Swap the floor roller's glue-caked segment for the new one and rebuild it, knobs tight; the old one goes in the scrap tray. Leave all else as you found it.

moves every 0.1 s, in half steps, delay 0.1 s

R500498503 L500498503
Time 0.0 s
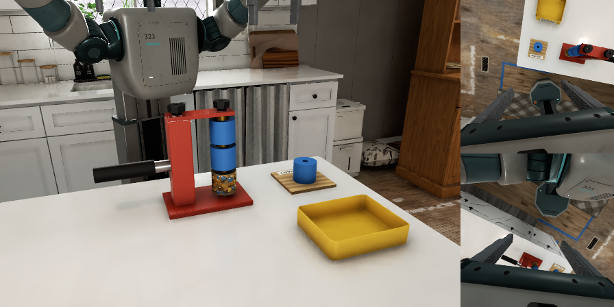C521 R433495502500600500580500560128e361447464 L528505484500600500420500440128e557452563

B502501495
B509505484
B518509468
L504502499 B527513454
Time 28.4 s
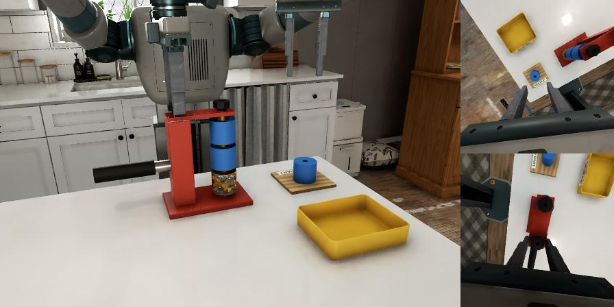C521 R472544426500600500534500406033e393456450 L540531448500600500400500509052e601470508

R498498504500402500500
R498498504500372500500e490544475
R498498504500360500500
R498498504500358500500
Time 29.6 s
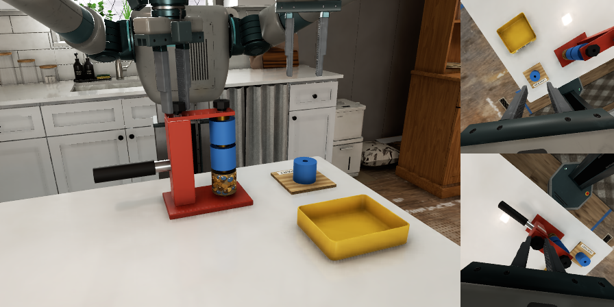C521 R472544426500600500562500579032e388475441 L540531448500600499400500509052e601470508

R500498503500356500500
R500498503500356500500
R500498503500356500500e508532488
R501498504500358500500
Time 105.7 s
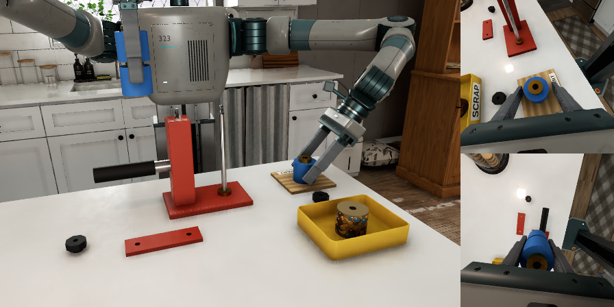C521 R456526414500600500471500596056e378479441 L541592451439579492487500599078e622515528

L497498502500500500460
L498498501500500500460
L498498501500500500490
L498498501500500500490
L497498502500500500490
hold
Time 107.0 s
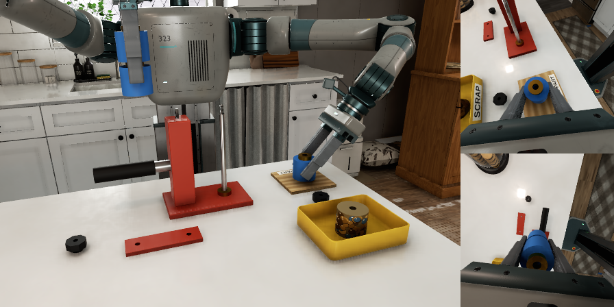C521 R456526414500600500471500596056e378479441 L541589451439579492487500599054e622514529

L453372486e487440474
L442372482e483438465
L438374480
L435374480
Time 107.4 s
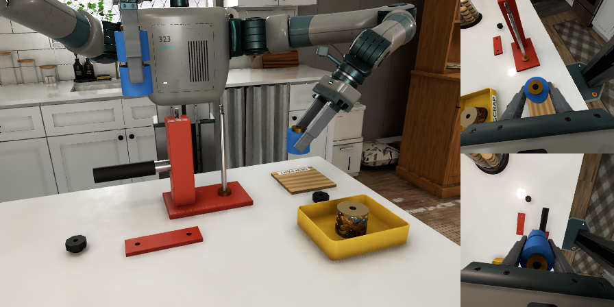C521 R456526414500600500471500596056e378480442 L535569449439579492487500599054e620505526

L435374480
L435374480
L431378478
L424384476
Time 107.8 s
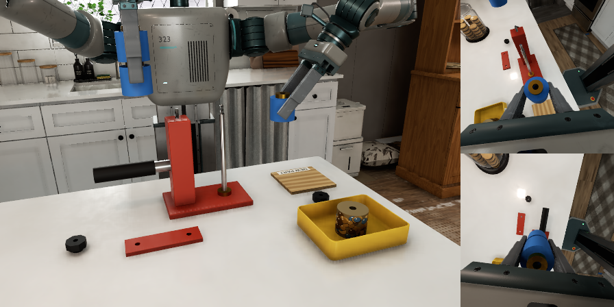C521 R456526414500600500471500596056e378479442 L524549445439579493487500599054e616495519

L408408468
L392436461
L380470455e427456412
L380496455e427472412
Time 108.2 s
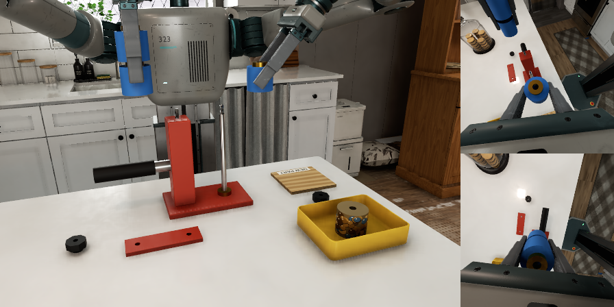C521 R456526414500600500471500596056e378479442 L510532440439579493488499599054e607485508

L406514465e442488431
L438526480
L470528491
L490524500
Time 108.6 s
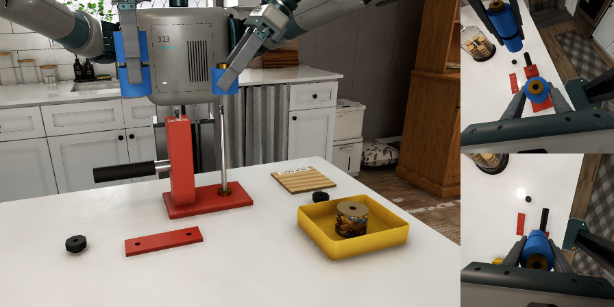C521 R456526414500600500471500596056e378479441 L493534433439579493488499599054e597481497

hold
hold
hold
hold
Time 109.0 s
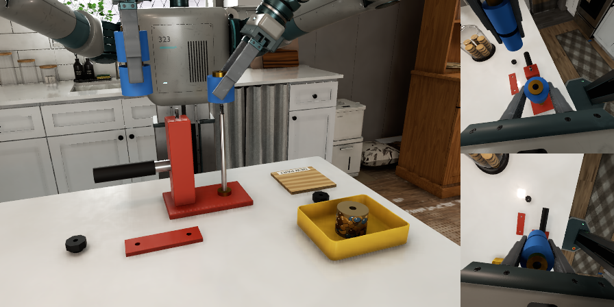C521 R456526414500600500471500596056e378479442 L492537433439579493487500599054e596482495

hold
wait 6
L501500504
L501504504
L501508504
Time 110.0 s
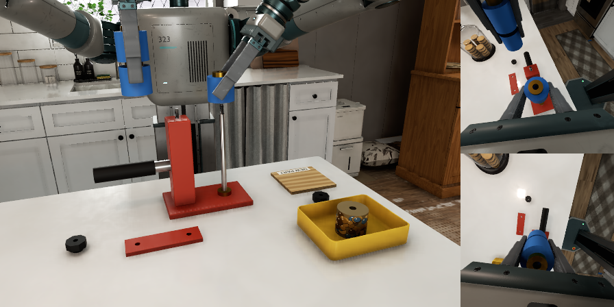C521 R456526414500600500471500596056e378479442 L492537433439579493487500599054e596482495

L500510503
L500512503
L500512503
L500512503
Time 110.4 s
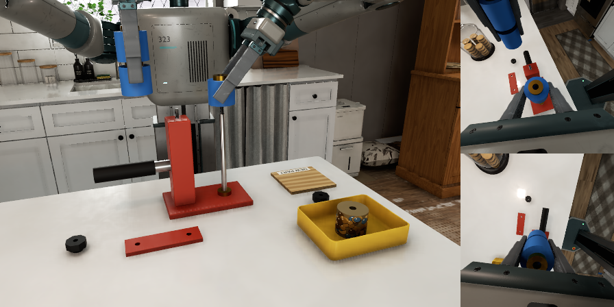C521 R456526414500600500471500596056e378479442 L492539433439579493488500599054e597483495

L500512503
L500512503
L500512503
L500510503
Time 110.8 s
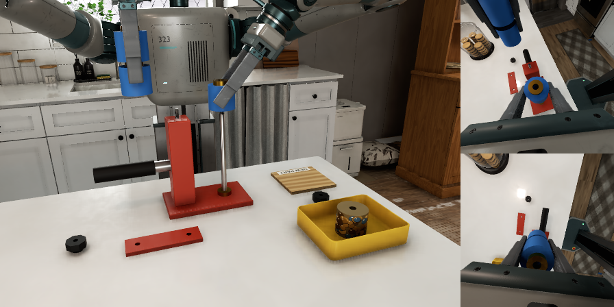C521 R456526414500600500471500596056e378479442 L492542433439579493488500599054e597485495

L500510503
L500510503
L500512503
L500508503
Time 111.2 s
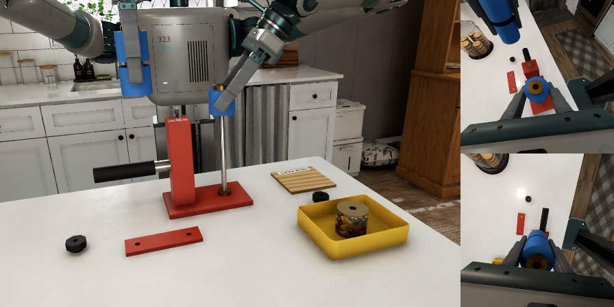C521 R456526414500600500471500596056e378479442 L492544433439579493488500599054e597486495

L500506503
hold
hold
hold
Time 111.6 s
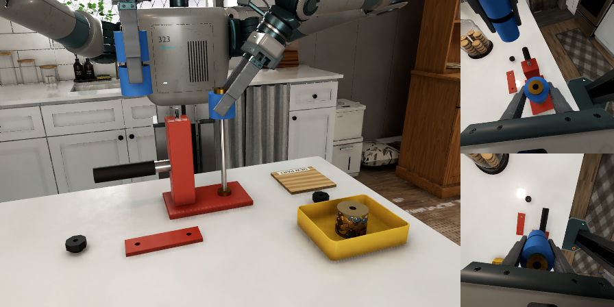C521 R456526414500600500471500596056e378479442 L492545433439579493487500599054e597487495

L500520503
L500542503
L498560504
L500560503
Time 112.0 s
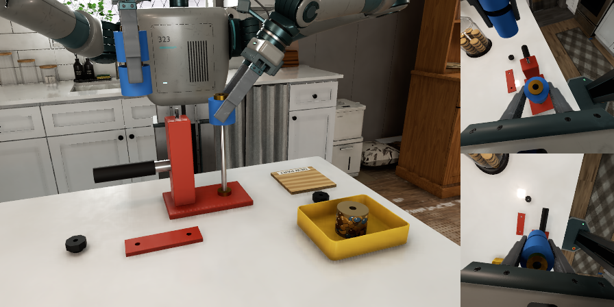C521 R456526414500600500471500596056e378479442 L492550433439579493488499599054e597488494

L500554503
L500548503
L500554503
L500566503
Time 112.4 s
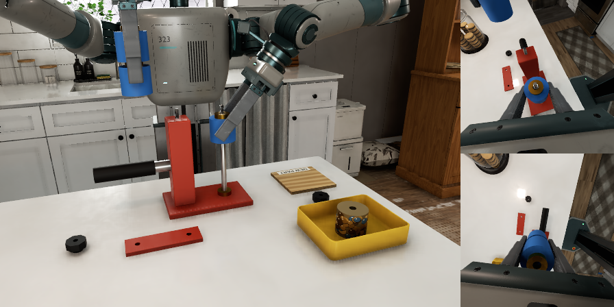C521 R456526414500600500471500596056e378479442 L492560433439579493488500599054e598493493

L500576503
L500582503
L500582503
L500582503
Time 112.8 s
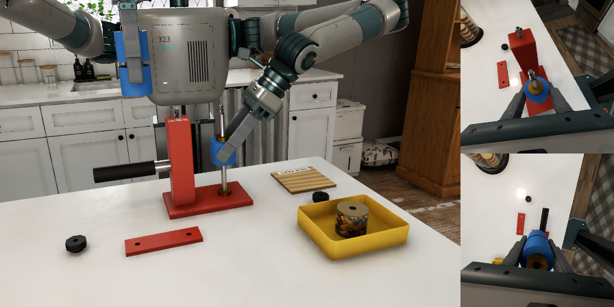C521 R456526414500600500471500596056e378479442 L492573433439579493488499599054e598499491

L500574503
L500562503
L500548503
L500532503
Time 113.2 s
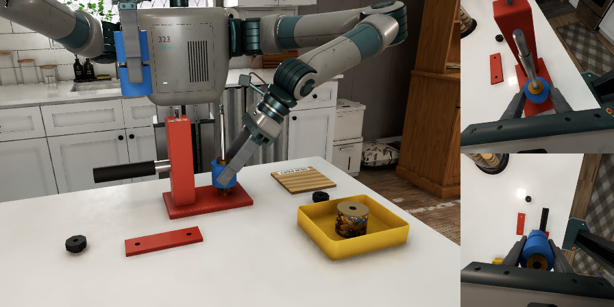C521 R456526414500600500471500596056e378479442 L492585433439579493488499599054e597506489

L500518503
hold
hold
hold
hold
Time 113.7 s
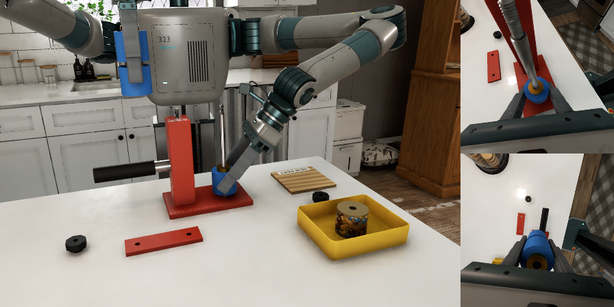C521 R456526414500600500471500596056e378479442 L492589433439579492487500599054e597509488

R521498514 L498498504500500500526
R547500527 L498496504
R579504544
R601506555e584492489
R615508564e598490491
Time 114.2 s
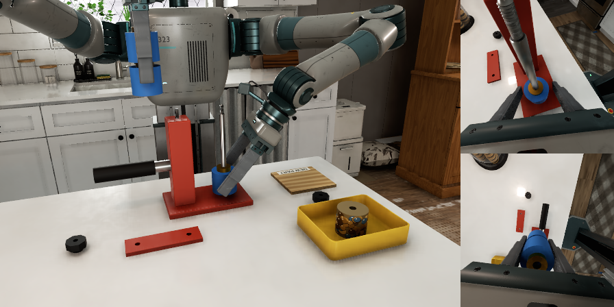C521 R462527417500600500471500596056e383479441 L492589433439579493487500599080e597509489

R619508566e603490494
R619508566e607492499
R610510561e604496502 L502498503
R584516548e578504502 L519496505
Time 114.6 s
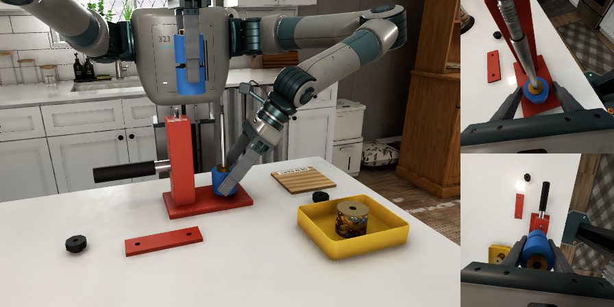C521 R482529427499600500471500596056e400477439 L492589433439579493487500599080e597508488

R553522532e550512498 L545492508
R524524517e525516496 L577490513
R508520507e509516495 L599488515500500497472
Re502510496 L613490510501500489500
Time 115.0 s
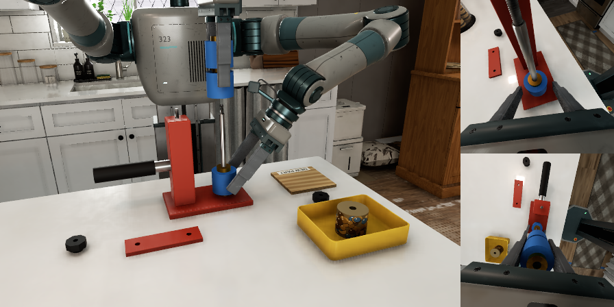C521 R494533433499600500471500596056e411478439 L499588434439579492488500599080e601509493

L615492503503500478500
L605492490504500466500
R494498502 L592494483506500459500
L582494481506500457500
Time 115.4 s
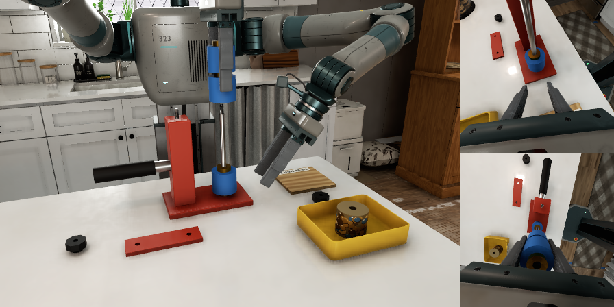C521 R495534433500600500471500596056e411478439 L518587434447584493487500599052e607506501

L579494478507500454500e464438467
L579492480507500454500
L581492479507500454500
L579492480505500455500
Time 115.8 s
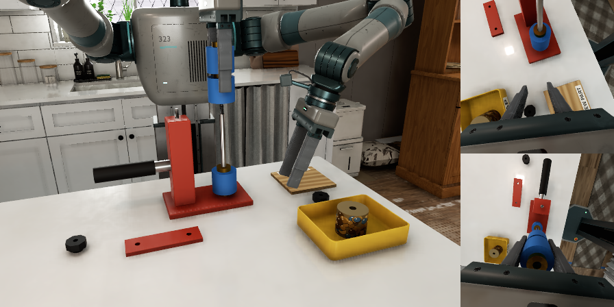C521 R495535433500600500471500596056e410479439 L532586430469595496488500599052e603496497

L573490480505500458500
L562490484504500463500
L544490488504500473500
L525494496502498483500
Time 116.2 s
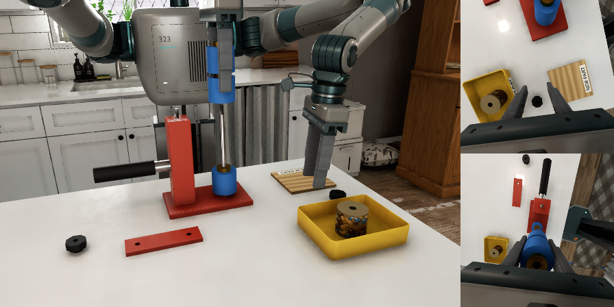C521 R495535433500600500471500596056e411479439 L545585426493600499488500599052e597489493

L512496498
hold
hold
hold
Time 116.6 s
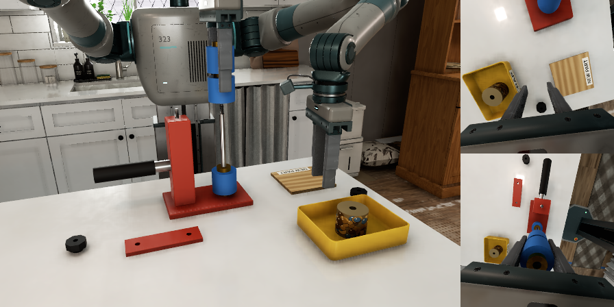C521 R495535433500600500471500596056e411479439 L548585425500600500487500599052e595488491

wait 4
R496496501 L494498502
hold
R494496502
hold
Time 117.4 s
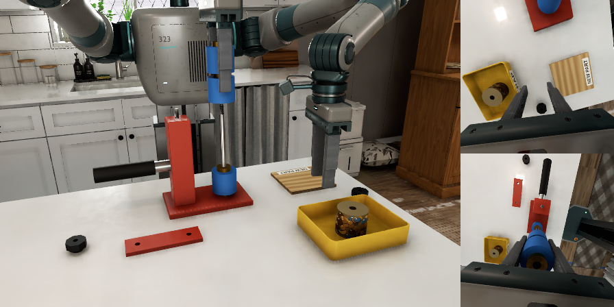C521 R494535433500600500471500596056e410479439 L548585425500600500487500599052e595488491

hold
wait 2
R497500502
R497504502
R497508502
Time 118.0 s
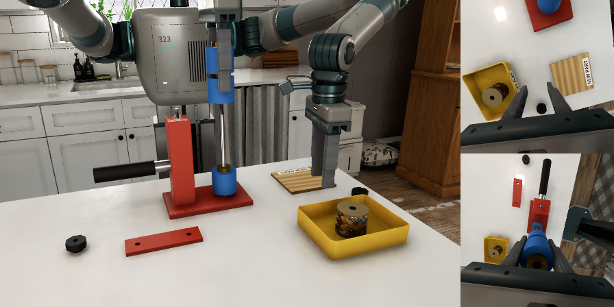C521 R494535433500600500471500596056e410479439 L548585425500600500487500599052e594488491

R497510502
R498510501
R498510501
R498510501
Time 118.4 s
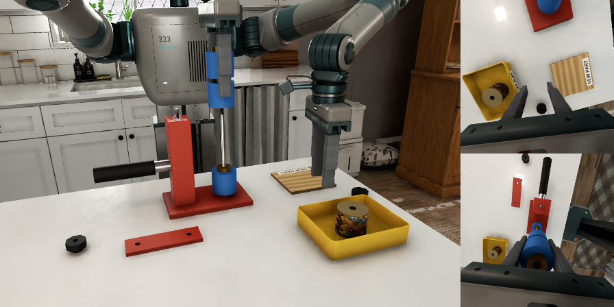C521 R494537433500600500471500596056e410480438 L548585425500600500487500599052e594488491

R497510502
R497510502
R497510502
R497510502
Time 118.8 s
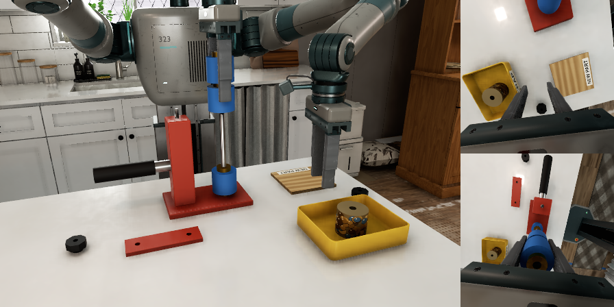C521 R494540433500600500471500596056e410482438 L548585425500600500487500599052e594488491

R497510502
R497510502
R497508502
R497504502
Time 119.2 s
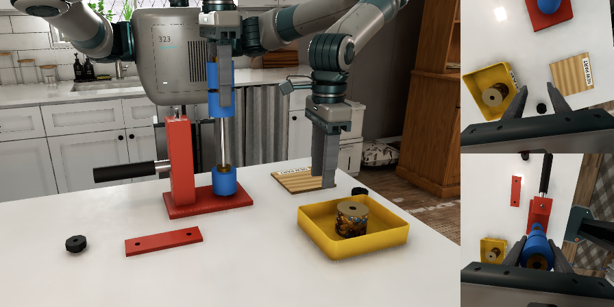C521 R494542433500600500470500596056e410483437 L548585425500600500487500599052e594488491

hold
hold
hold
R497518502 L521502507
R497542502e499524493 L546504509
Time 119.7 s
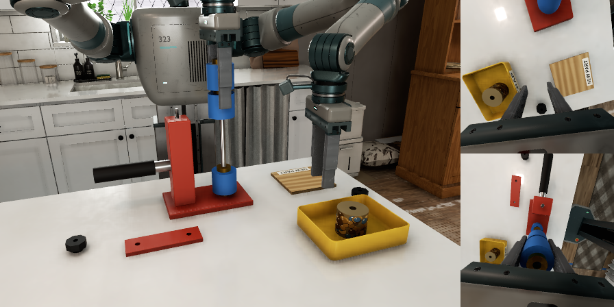C521 R494543433500600500471500596056e410484437 L548585425500600500487500599052e595488491

R497558502e500534490 L579510516
R497560502e500536490 L600512520
R497552502e501532492 L600516520
R497548502e502530493 L582520516500498500500
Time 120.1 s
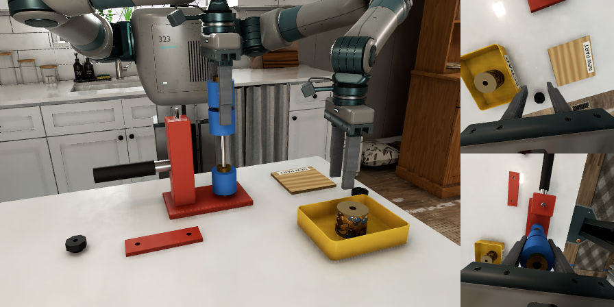C521 R494553433500600500471500596056e409488436 L561587427500600500487500599052e600490497

R497554502e499532493 L550528511
R497562502 L523536507
R497564502 L508540504
R497560502 L501538502
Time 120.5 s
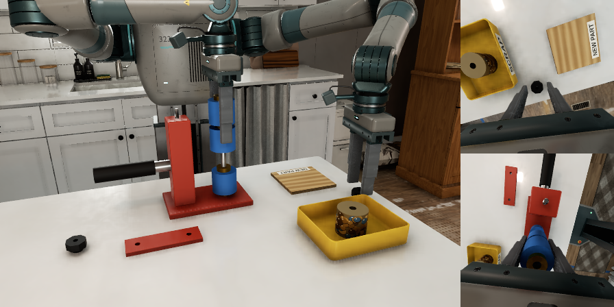C521 R494563433500600500471500596056e409493435 L570592429500600500486500599052e605493501

R497544502 L498526501
R497532502
R497516502 L497500502
hold
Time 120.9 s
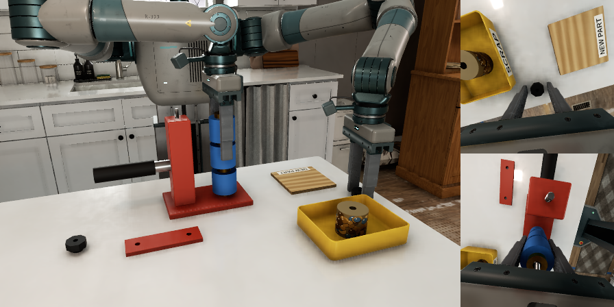C521 R494571433500600500471500596056e409499434 L571597429500600500486500599052e605496500

hold
hold
hold
R497498502500500500524 L498498501500500500460
R497496502 L497496502500500500460
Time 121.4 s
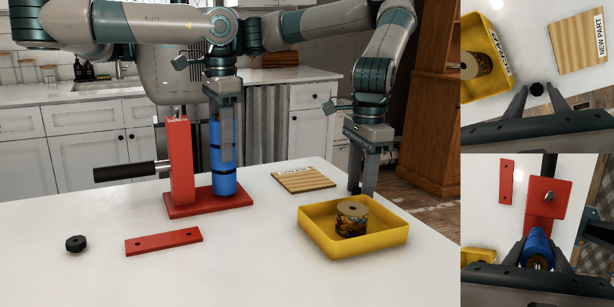C521 R494571433500600500471500596056e409499433 L571597429500600500486500599052e605496500

L497496502500500500460
hold
hold
L498498501
hold
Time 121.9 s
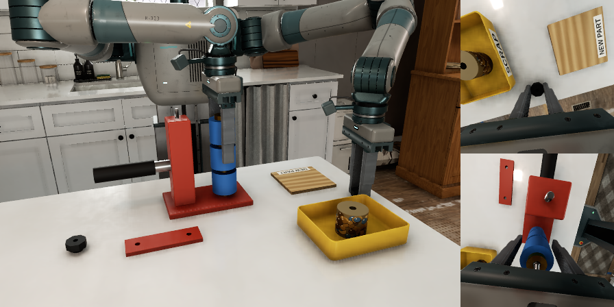C521 R494571433500600500471500596080e409499434 L571596429500600500486500599032e605496500

R498494501
R498472501
R498444501
R497408502
R497380502e501432514
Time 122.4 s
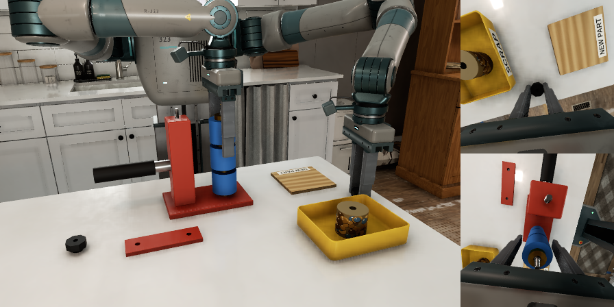C521 R494566433500600500471500596080e409497434 L571597429500600500486500599032e605496500

R497364502e502422519
R495362497e503426520
R480382472e495444517
R464410439e482466509
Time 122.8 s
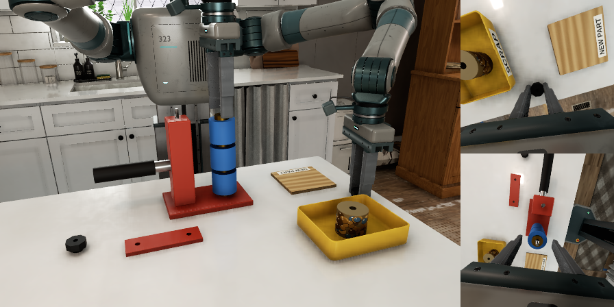C521 R494544433500600500471500596080e409485437 L571597429500600500486500599032e605496500

R448446406e471488502
R439474388
R432494380
R434510382500500500490
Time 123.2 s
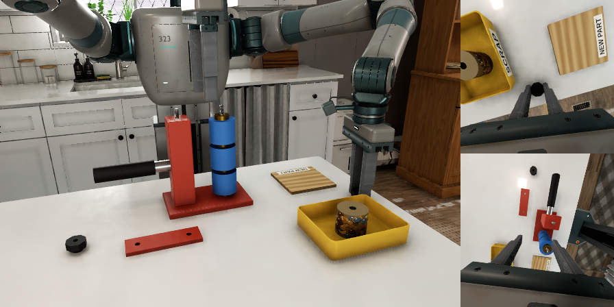C521 R486535417500600501470499596080e405481438 L571597429500600500486500599032e605496500

R436540395
R442572411
R452604436497500500500e470560485
R459622456
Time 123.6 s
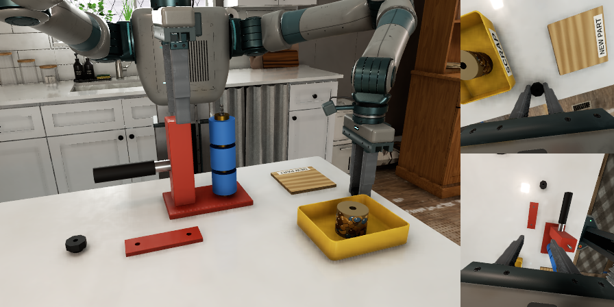C521 R476543400500600501470499596070e400487436 L571597429500600500486500599032e605496500

R468630472
R470634478
R471634480e484574490
R472630481
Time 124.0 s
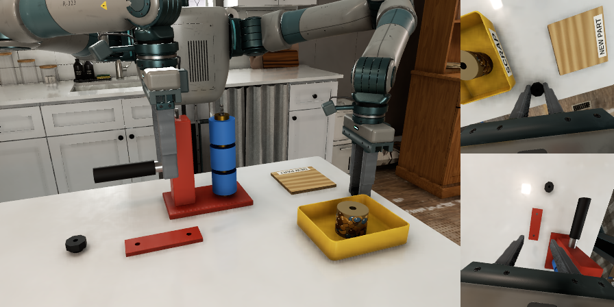C521 R470565394500600501470499596070e395499434 L571597429500600500486500599032e605496500

R475606484
R481580489
R489546496
hold
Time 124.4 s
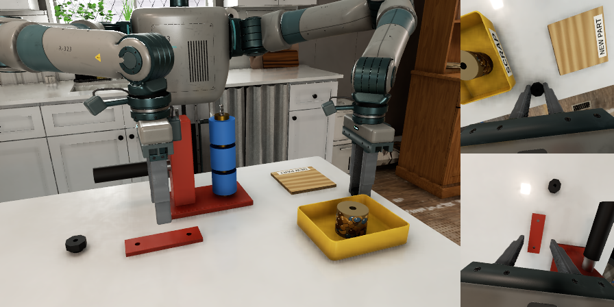C521 R467583391500600500470500596070e392509433 L571597429500600500486500599032e605496500

hold
hold
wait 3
R497518500
R499538498
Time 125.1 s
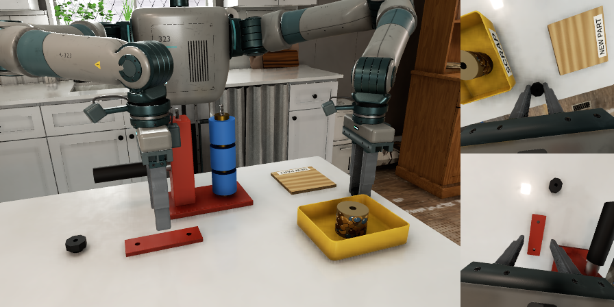C521 R466584391500600500470500596070e391511433 L571597429500600500486500599032e605496500

R499554498
R500554500
R500548500
R498538501
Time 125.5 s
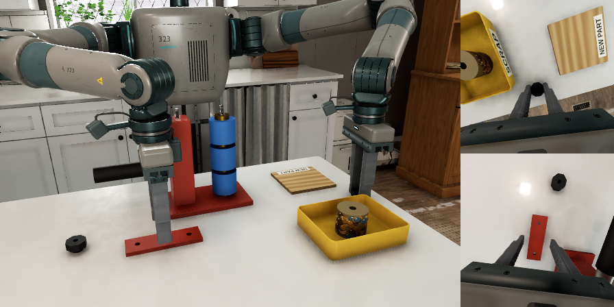C521 R466592391500600500471500596070e392515433 L571597429500600500486500599032e605496500

R497524502
hold
R498502501
hold
